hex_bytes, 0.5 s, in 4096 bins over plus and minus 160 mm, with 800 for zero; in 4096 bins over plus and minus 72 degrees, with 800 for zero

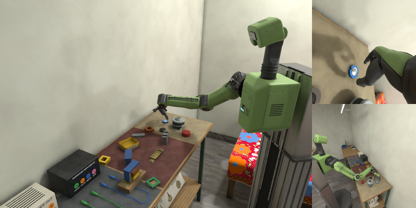R 57 763 1539, 39 90 19, -40 -2 92, 38, tips 16 11 124, 15 83 125, 6 43 74, -10 40 66. Camera 816, 0 40 92, 100 1 0

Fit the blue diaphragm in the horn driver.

8D77F19C781882C7DF9F88008118008007F1800800800800800800800
